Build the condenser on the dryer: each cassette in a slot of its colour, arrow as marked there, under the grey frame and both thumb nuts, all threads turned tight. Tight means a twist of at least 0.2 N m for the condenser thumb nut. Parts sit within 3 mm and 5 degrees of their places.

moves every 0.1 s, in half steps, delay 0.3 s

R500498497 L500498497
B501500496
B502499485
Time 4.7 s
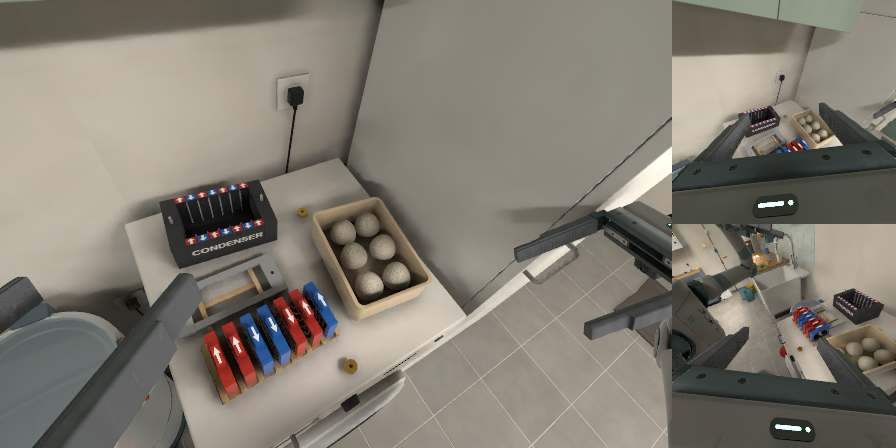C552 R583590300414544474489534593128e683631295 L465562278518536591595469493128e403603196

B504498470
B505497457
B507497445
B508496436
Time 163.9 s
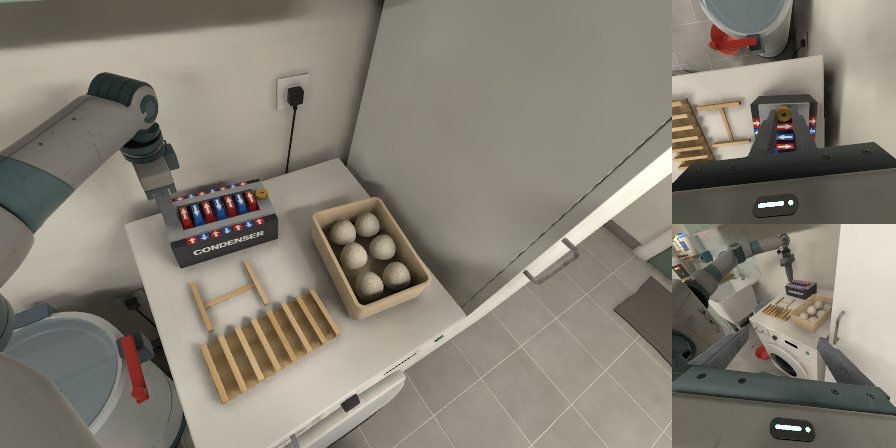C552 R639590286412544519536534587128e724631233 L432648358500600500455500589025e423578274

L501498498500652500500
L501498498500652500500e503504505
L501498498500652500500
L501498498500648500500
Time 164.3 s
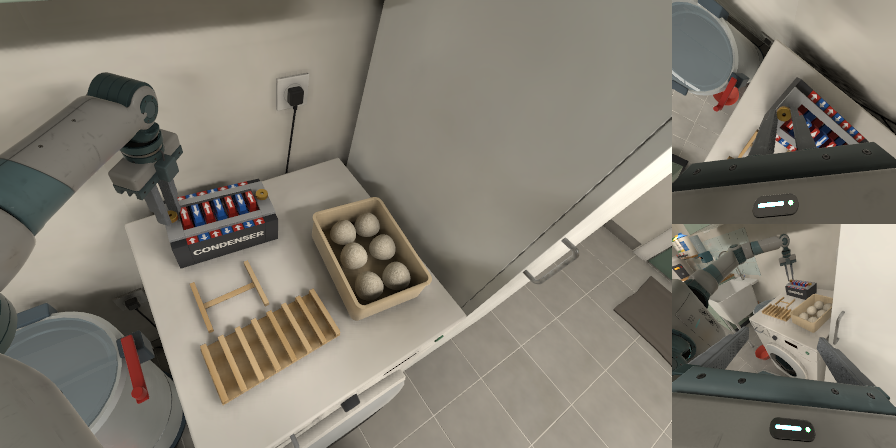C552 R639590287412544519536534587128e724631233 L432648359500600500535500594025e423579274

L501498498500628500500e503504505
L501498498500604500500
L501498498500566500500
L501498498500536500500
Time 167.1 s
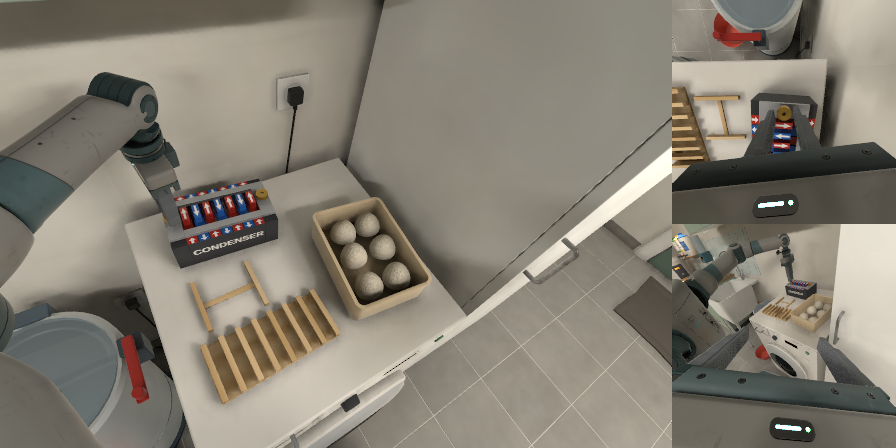C552 R639590286412544519536534587128e724631233 L433648359500600500429500570033e423578274

L501498498500348500500
L501498498500348500500
L500498497500350500500e506490505
L498498499500350500500
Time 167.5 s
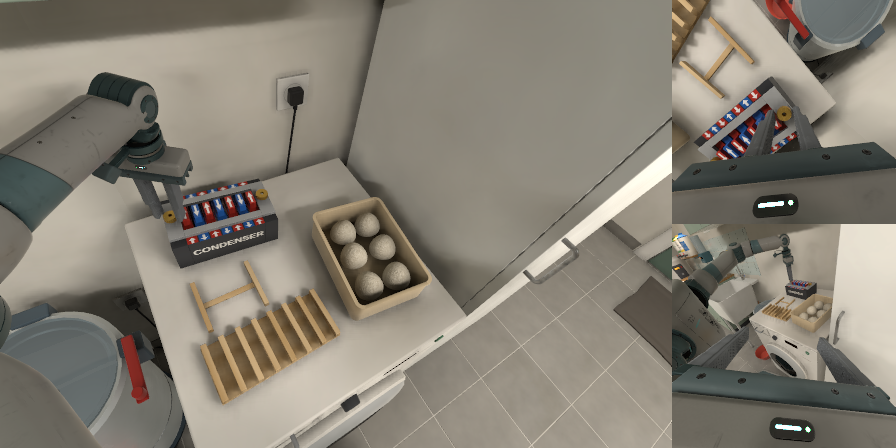C552 R639590286412544519536534587128e724631233 L433648359500600500400500495033e423577274

L498496499500350500500
L500498497501348498500e505490504
L500498497501348498500
L500498497500348500500
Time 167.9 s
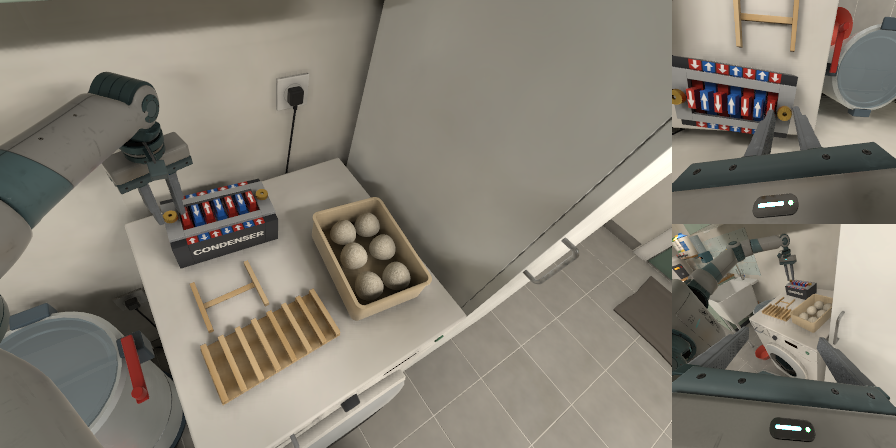C552 R639590286412544519536534587128e724631233 L433648359500600500436500423033e424575274

L500498497500350500500e508488506
L500498497500350500500
L500498497500352500500
L500498497500370500500
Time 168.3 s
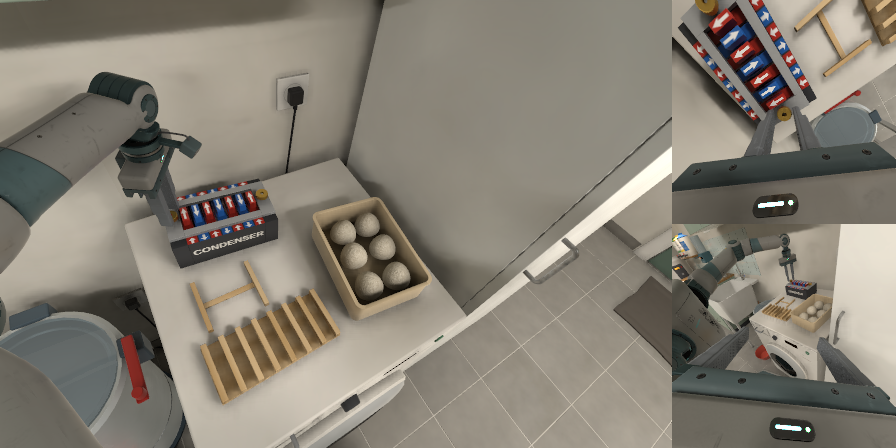C552 R639590286412544519536534587128e724631233 L433648359500600500514500401033e424574274

L500498497500396500500e506492505
L500498497500434500500
hold
L500498497502486501500
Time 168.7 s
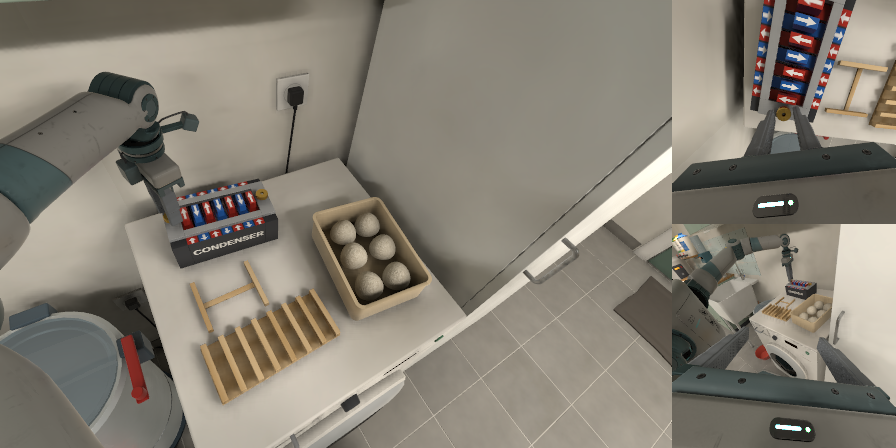C552 R639590286412544519536534587128e724631233 L433648359500600500579500439033e425572274

L500498500502496501478
hold
L500498497500500500500
hold
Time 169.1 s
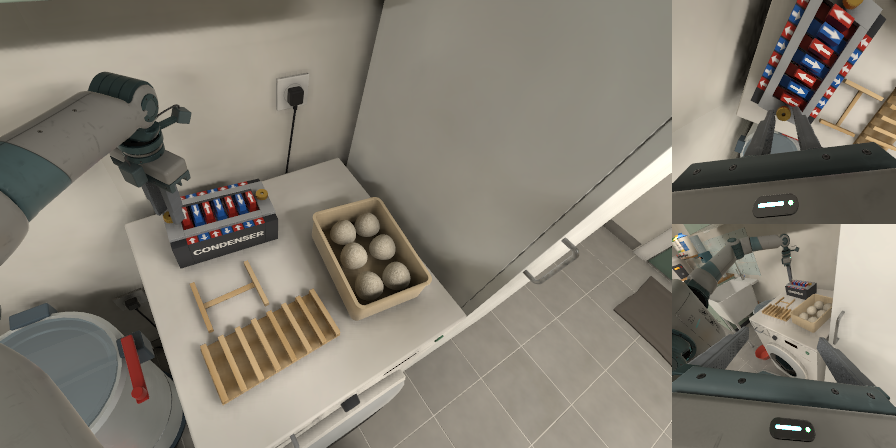C552 R639590286412544519536534587128e724631233 L433648359500600500590500457033e425571274

hold
hold
L501498498501504498500
L501498498500524500500
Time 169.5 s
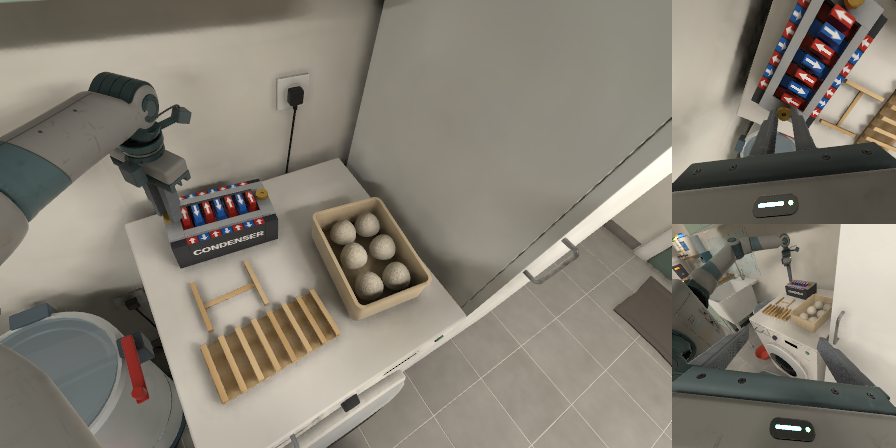C552 R639590286412544519536534587128e724631233 L433648359500600500590500457024e425571274

L501498498500550500500
L501498498500586500500
L501498498500616500500e502506504
L501498498500638500500
L500498497500646500500
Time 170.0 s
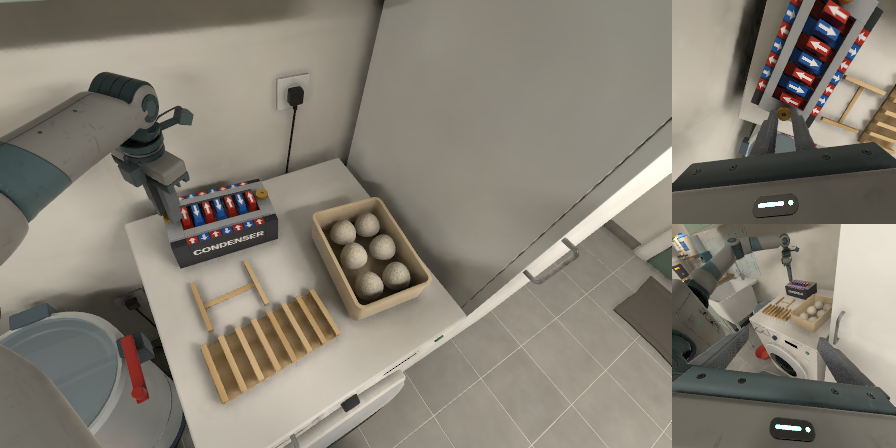C552 R639590286412544519536534587128e724631233 L433648359500600500583500444024e425572274

L500498497500650500500
L500498497500650500500e501510506
L501498498500652500500
L501498498500652500500
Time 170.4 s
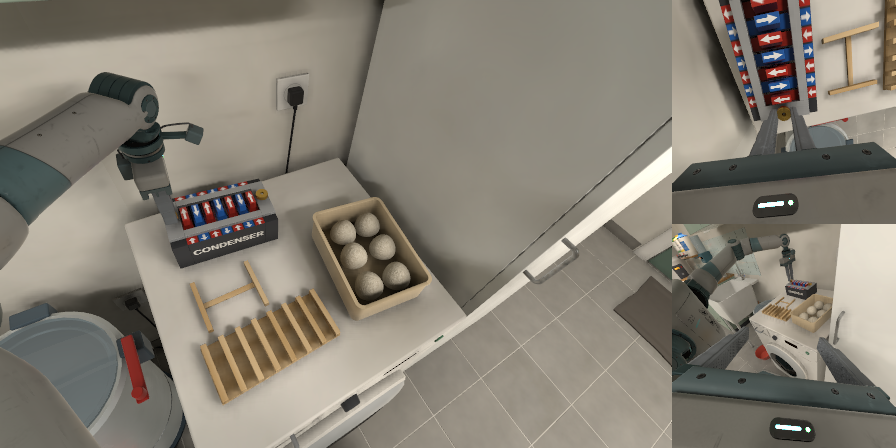C552 R639590286412544519536534587128e724631233 L433648359500600500534500406024e424573274

L501498498500652500500e504508508
L501498498500650500500
L501498498500650500500
L500498500500650500500e503508505
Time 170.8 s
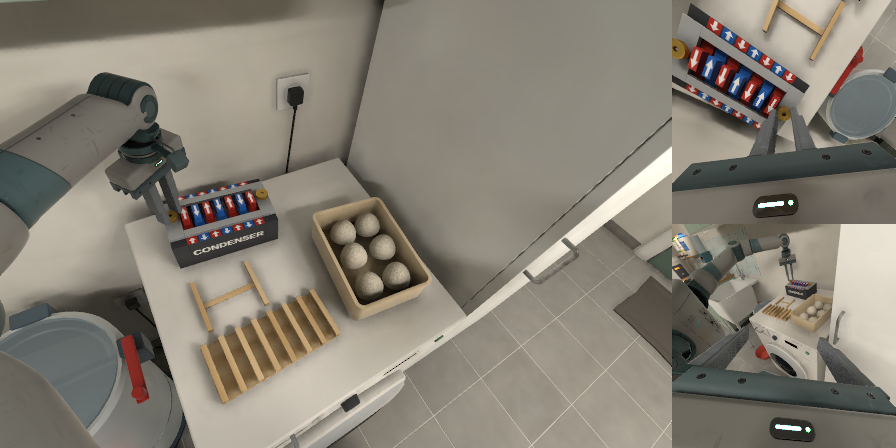C552 R639590286412544519536534587128e724631233 L433648358500600500453500412024e424575273

L500498500500652500500
L500498500500652500500
L500498500500652500500e503510505
L501498498502650501500
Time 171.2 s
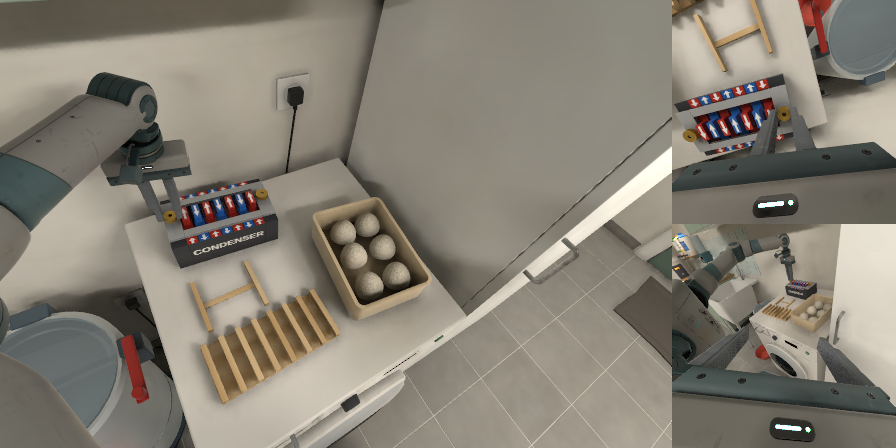C552 R639590286412544519536534587128e724631233 L433648358500600500403501475024e423576274

L501498498502650501500e502502504
L501498498502652501500
L501498498500652500500
L501498498500652500500
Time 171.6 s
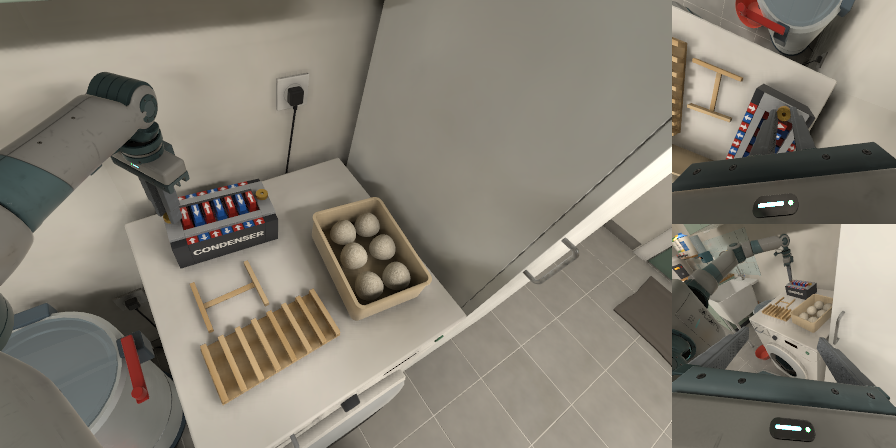C552 R639590286412544519536534587128e724631233 L433648358500600500416500555024e423578274

L501498498501652498500e502506504
L501498498501652498500
L501498498500650500500
L501498498500650500500e502506501
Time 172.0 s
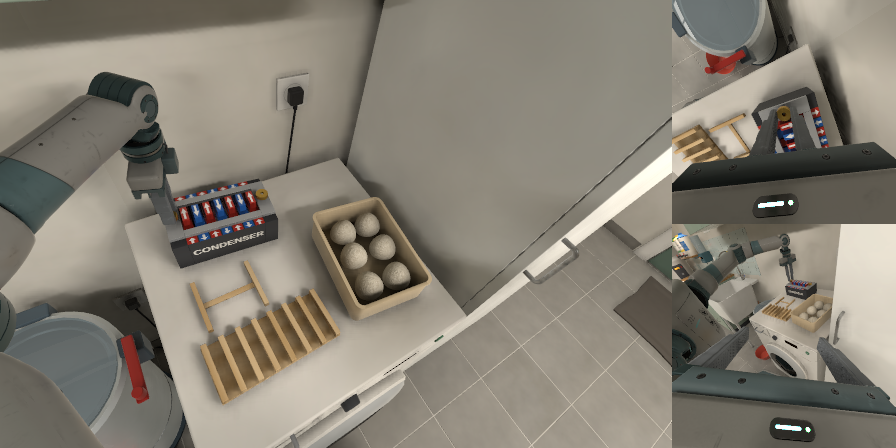C552 R639590286412544519536534587128e724631233 L433648358500600500484500599024e423579274

L501498498500650500500
L501498498500648500500
L501498498500630500500e503504505
L501498498500604500500
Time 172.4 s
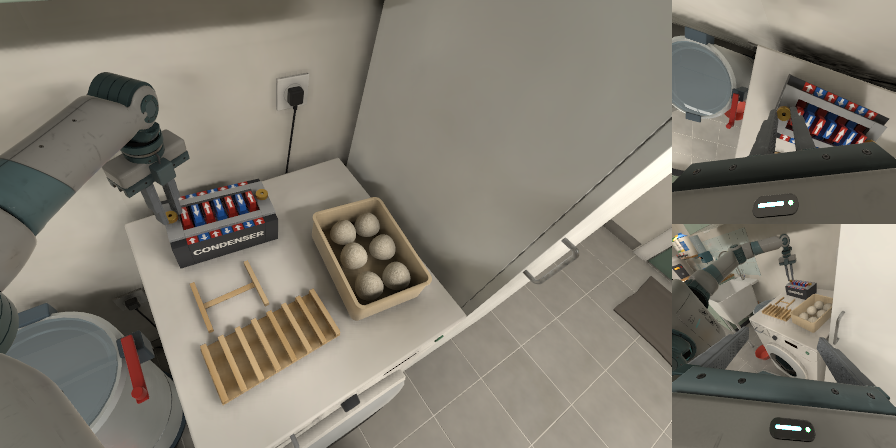C552 R639590286412544519536534587128e724631233 L433648359500600500570500572024e423580274

L501498498500566500500
L501498498500536500500
hold
hold
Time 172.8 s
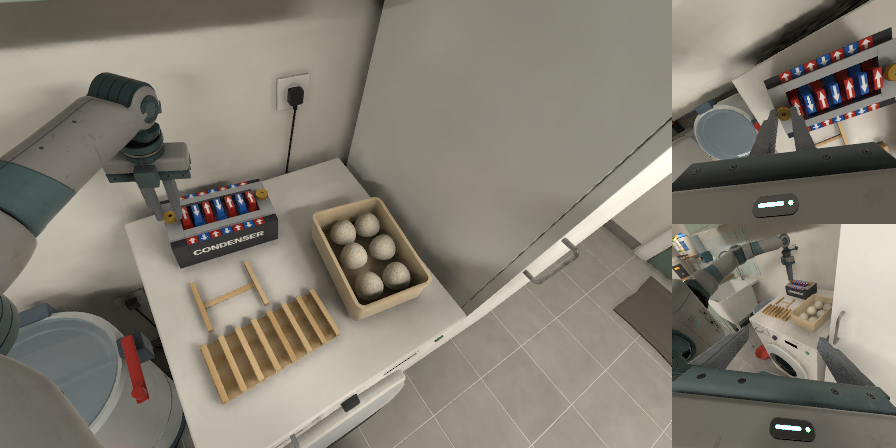C552 R639590286412544519536534587128e724631233 L433648359500600500599500512024e423580274

hold
hold
L501498498500498500510
hold
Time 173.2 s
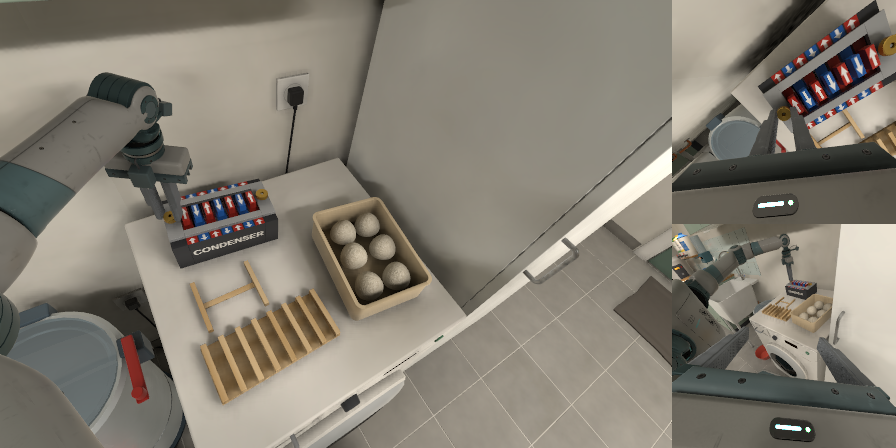C552 R639590286412544519536534587128e724631233 L433648359500600500600500501024e423580274

hold
hold
L498498496500496500500
L498498496500476500500
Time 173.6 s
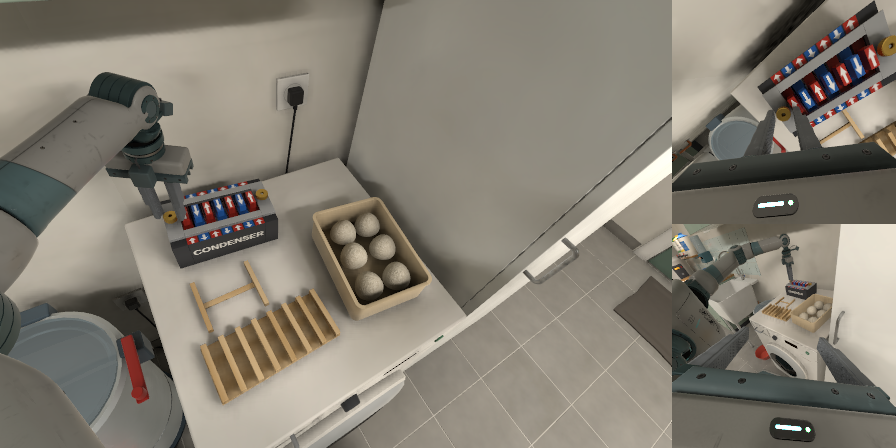C552 R639590286412544519536534587128e724631233 L433648359500600500600500501034e423580274

L500498497500450500500
L500498497500412500500e505496507
L500498497501382498500
L500498497501364498500
L500498497500354500500e505494504
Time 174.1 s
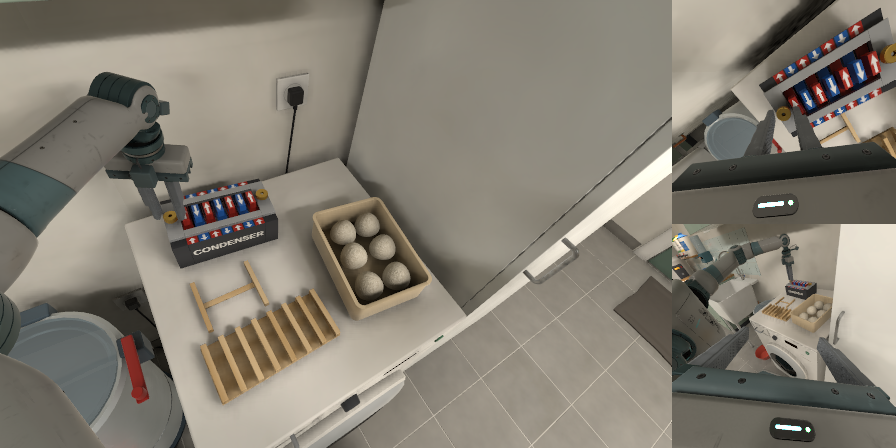C552 R639590286412544519536534587128e724631233 L433648359500600500599500512034e423580274

L498498499500350500500
L500498500500348500500
L500498500500350500500e506492505
L501498498500350500500
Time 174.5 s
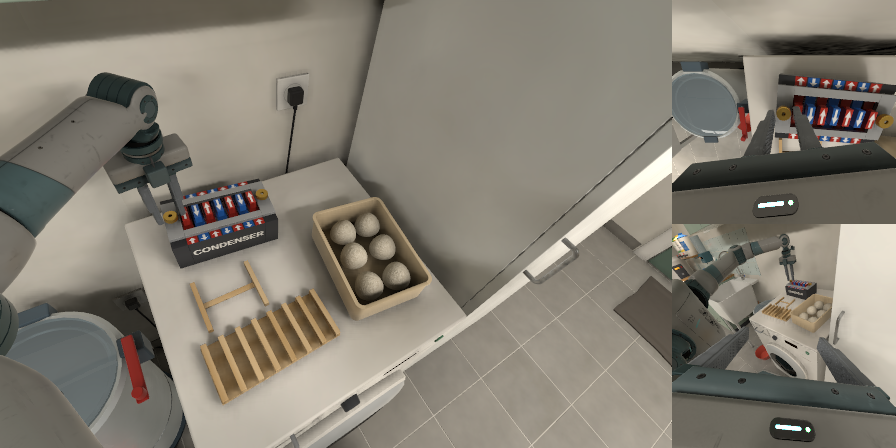C552 R639590286412544519536534587128e724631233 L433648358500600500562500579034e423579274

L500498497500350500500
L500498497500348500500e505492504
L500498497500348500500
L500498497500348500500
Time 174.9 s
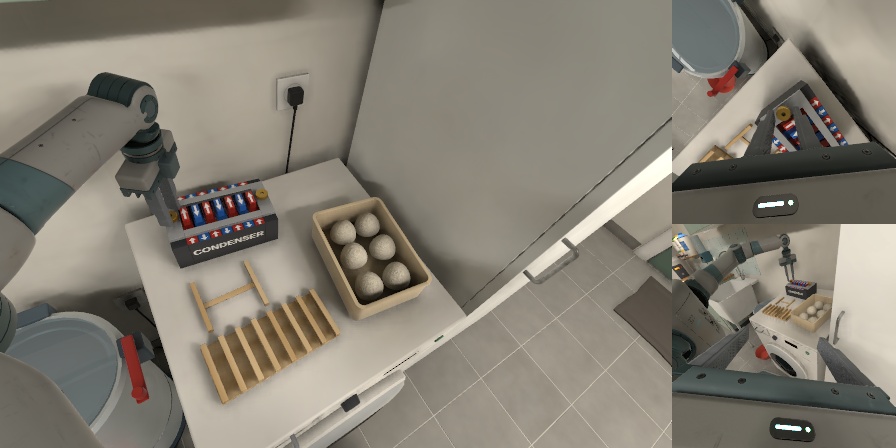C552 R639590286412544519536534587128e724631233 L433648359500600500494500600034e423579274

L501498498500350500500e506492505
L500498497500350500500
L500498497500350500500
L500498497500348500500e506492505
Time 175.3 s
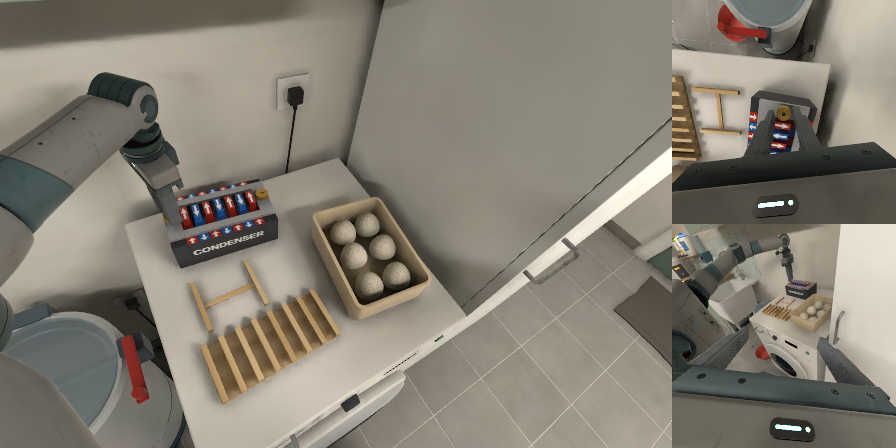C552 R639590286412544519536534587128e724631233 L433648359500600500422500562034e423578274

L501498498500348500500
L501498498500348500500
L501498498501350498500e505490504
L500498497501350498500
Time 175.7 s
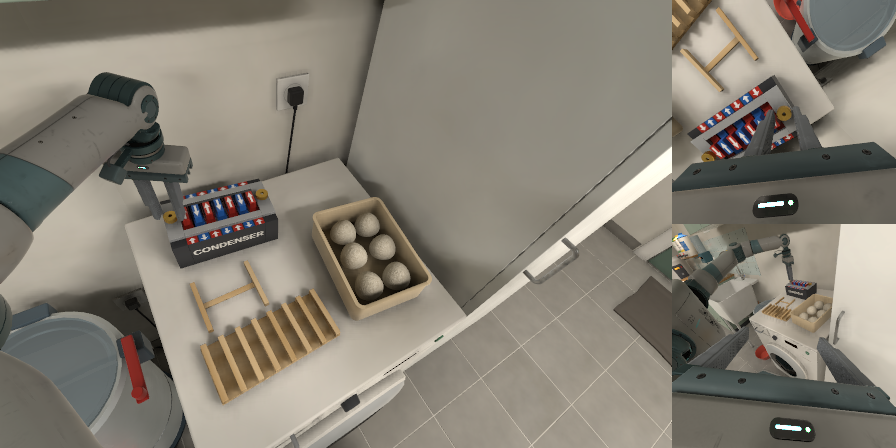C552 R639590286412544519536534587128e724631233 L433648359500600500401500485034e423577274

L500498497500350500500
L500498497500348500500e506490505
L500498497500348500500
L498498499500348500500
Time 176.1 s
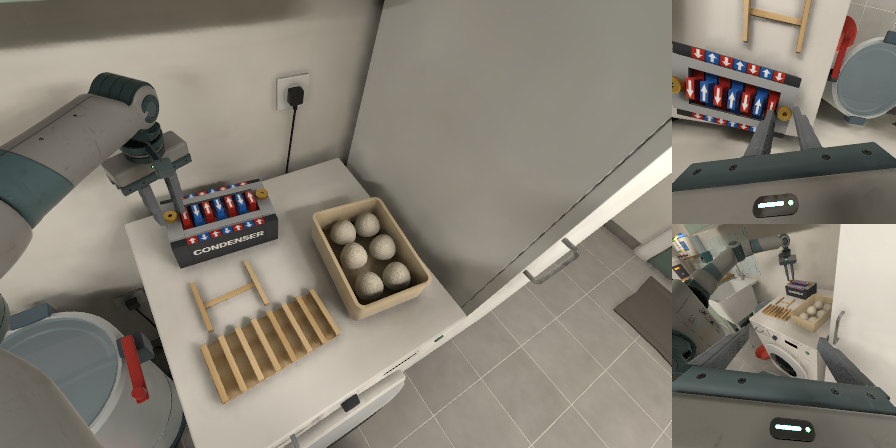C552 R639590287412544519536534587128e724631233 L433648359500600500445500417034e424575274

L500498497500350500500e506492505
L500498497500352500500
L500498497500372500500e506490502
L500498497502396501500
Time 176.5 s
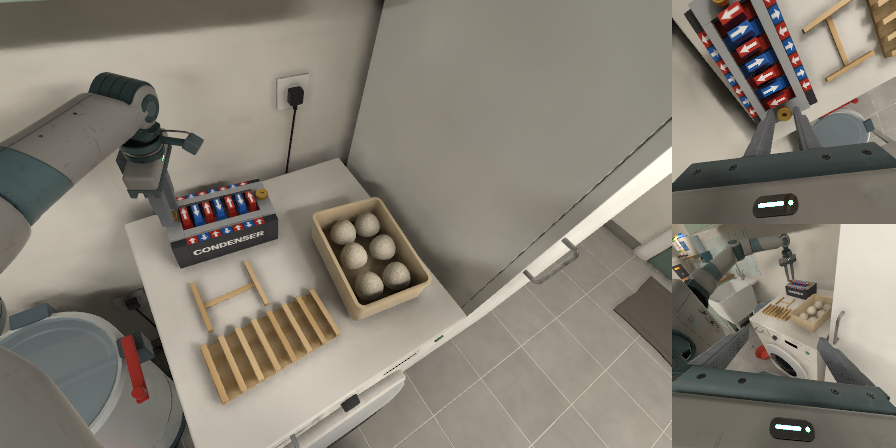C552 R639590286412544519536534587128e724631233 L433648359500600500534500406034e424573274

L500498497502434501500
hold
L500498497500486500500
L500500497500496500478
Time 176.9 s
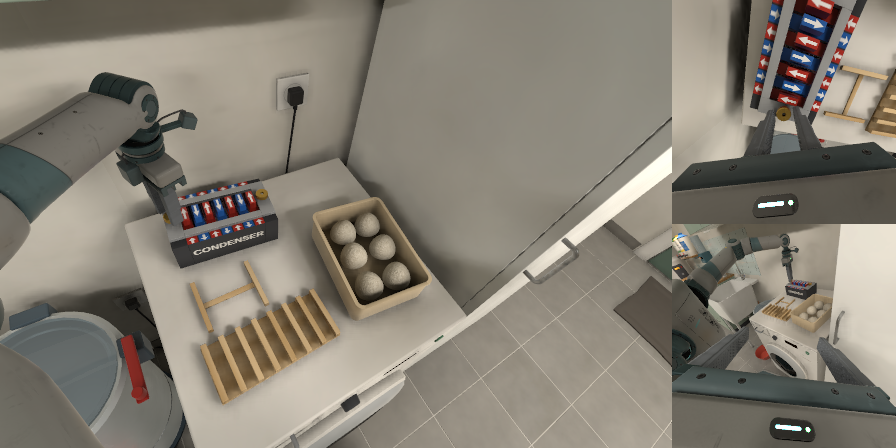C552 R639590286412544519536534587128e724631233 L433648359500600500583500444034e425572274

hold
hold
hold
L501498498500504500500
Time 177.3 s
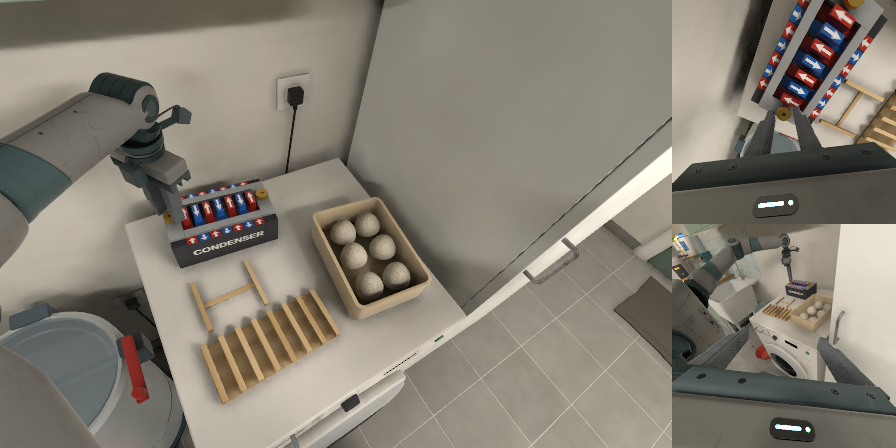C552 R639590286412544519536534587128e724631233 L433648359500600500591500458026e425572274

L501498498500524500500
L501498498500550500500e503504505
L500498497501588498500
L500498497501618498500e501506506
L500498497500636500500
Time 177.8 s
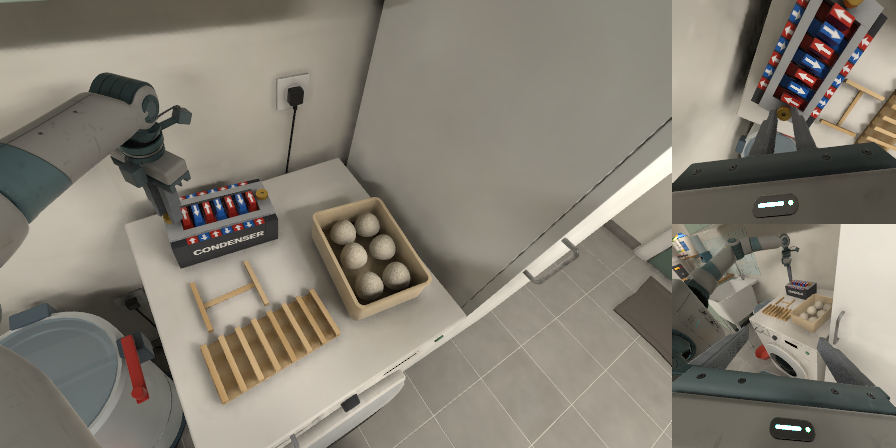C552 R639590286412544519536534587128e724631233 L433648359500600500589500455025e425572274

L500498497500646500500
L501498498500648500500e502512507
L501498498500650500500
L500498500500650500500
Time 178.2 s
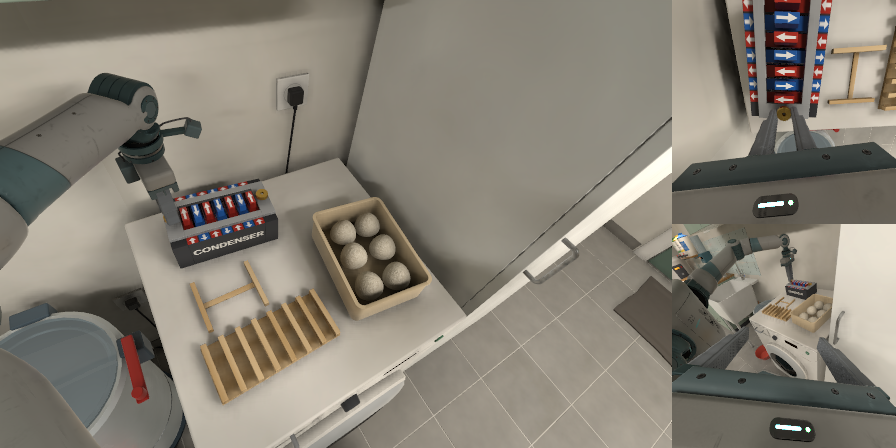C552 R639590286412544519536534587128e724631233 L433648359500600501552500414025e424573274

L500498500500652500500e504508508
L500498500500652500500
L500498500500652500500
L500498500500652500500e503508505
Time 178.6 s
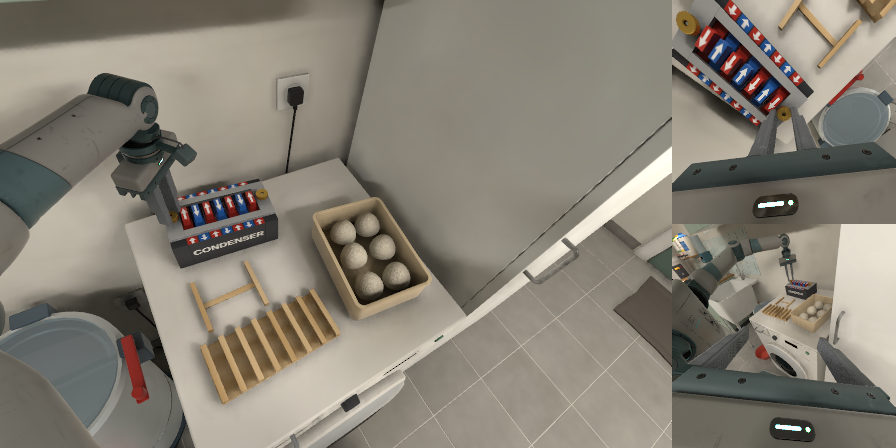C552 R639590286412544519536534587128e724631233 L433648358500600500473500404025e424575274

L500498500502650501500
L500498500502650501500
L500498500502650501500e502508504
L500498500502652501500
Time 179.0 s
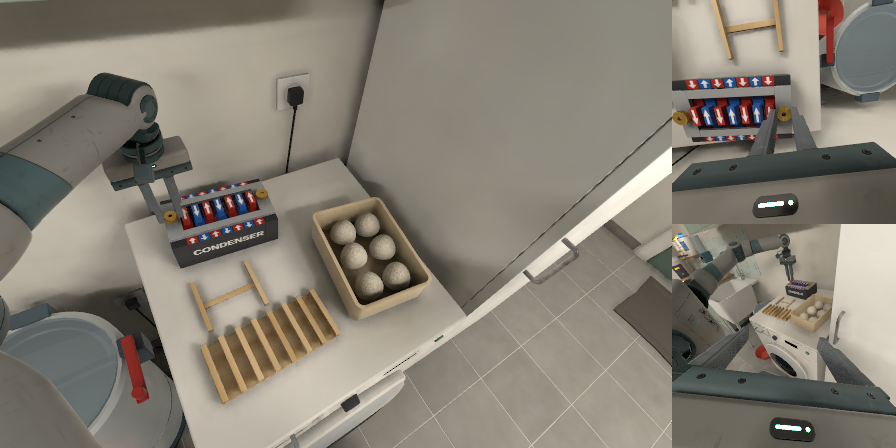C552 R639590286412544519536534587128e724631233 L433648358501600500410500455025e424576274

L500498500500652500500
L500498500500652500500e503504503
L500498500500652500500
L500498500501652498500
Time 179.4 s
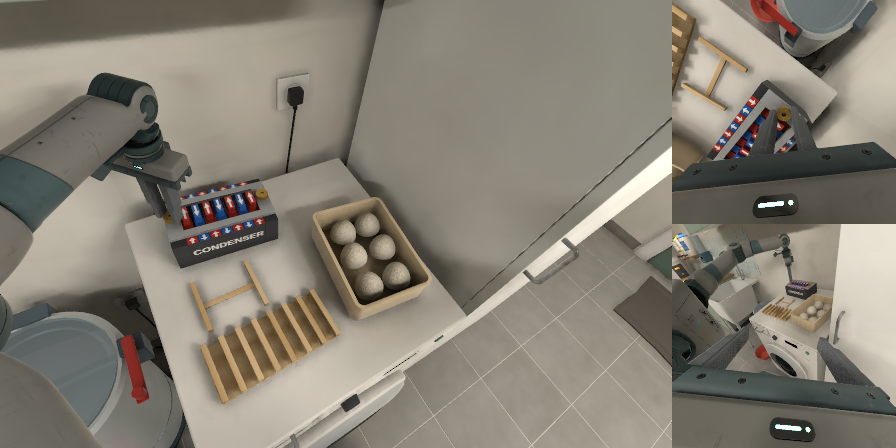C552 R639590286412544519536534587128e724631233 L433648358500600500407500536025e423577274

L500498500501652498500e502506504
L501498498501650498500
L501498498500650500500
L501498498502650501500e502506507
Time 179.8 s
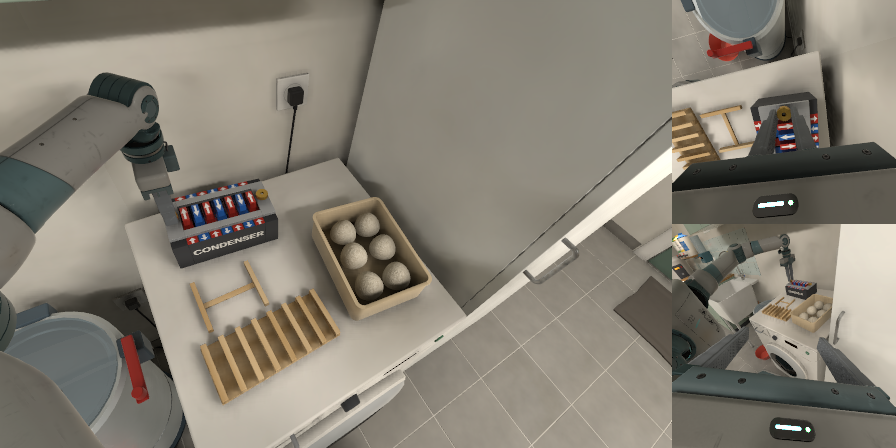C552 R639590286412544519536534587128e724631233 L433648358500600500464500593025e423578274

L501498498500652500500
L501498498501652498500
L501498498501648498500e502506507
L501498498500628500500
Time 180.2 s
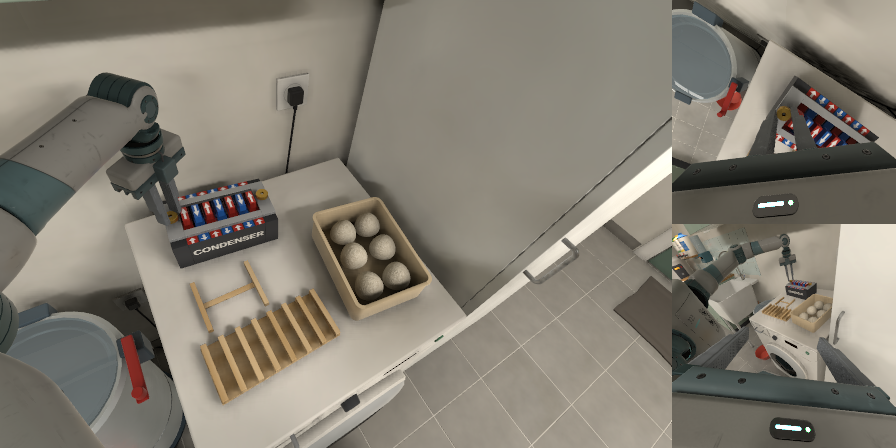C552 R639590286412544519536534587128e724631233 L433648359500600500544500590025e423579274

L501498498500604500500
L501498498501566498500
L501498498501536498500
hold
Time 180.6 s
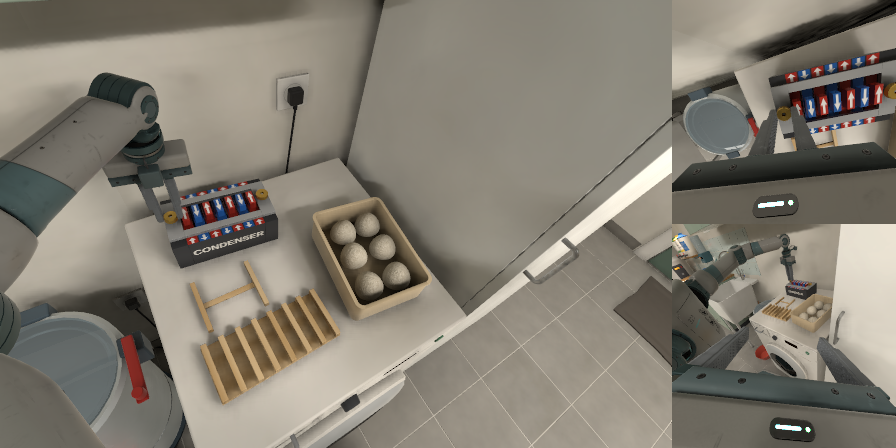C552 R639590286412544519536534587128e724631233 L433649359500600500595500531025e423580274

hold
hold
L501498498500500500500
L501498498500500500510
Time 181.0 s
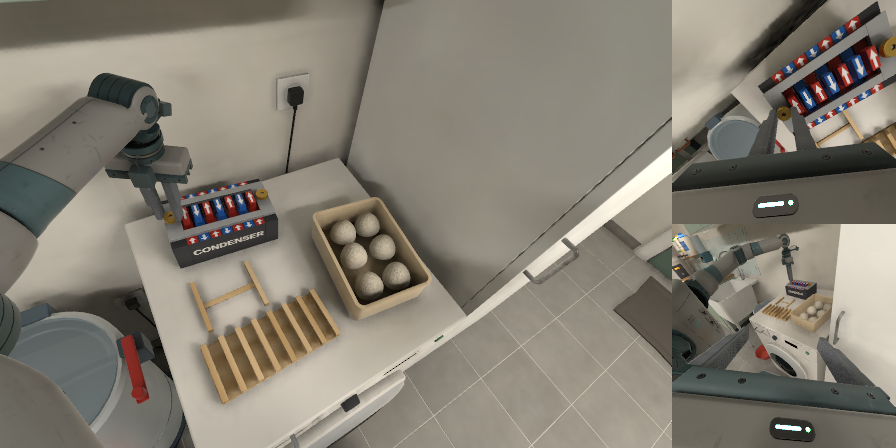C552 R639590286412544519536534587128e724631233 L433649359500600500600500502025e423581274

L501498498500500500508
hold
hold
L498498496500496500500
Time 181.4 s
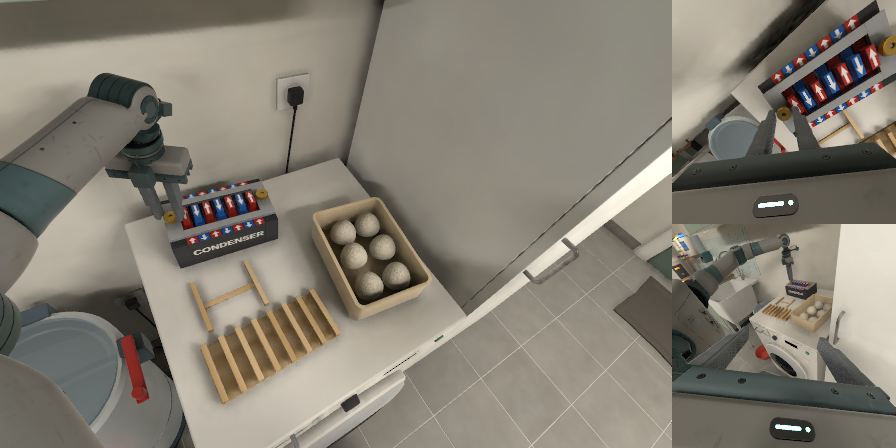C552 R639590286412544519536534587128e724631233 L433649359500600500600500502035e423581274

L498498496500476500500
L500498497500450500500e503496500
L500498497500414500500
L501498498500384500500
L500500497500362500500e505492504
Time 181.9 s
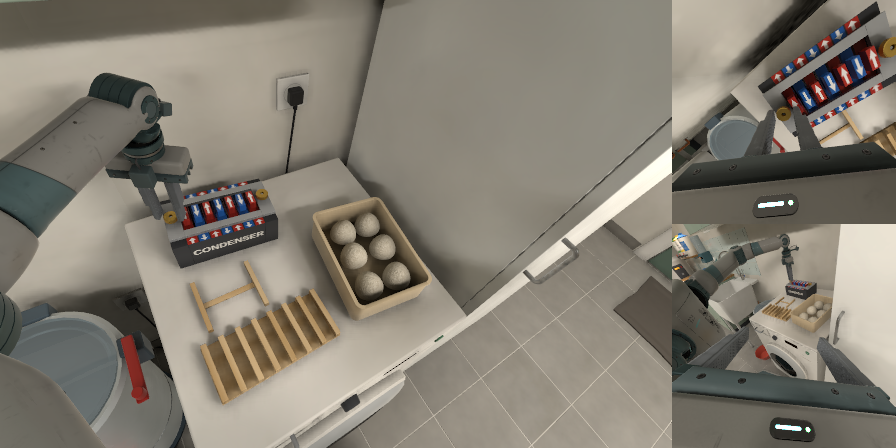C552 R639590286412544519536534587128e724631233 L433648359500600500600500505033e423581274

L498500499500354500500
L498498499500350500500
L500496500500350500500e506492505
L501498498500348500500
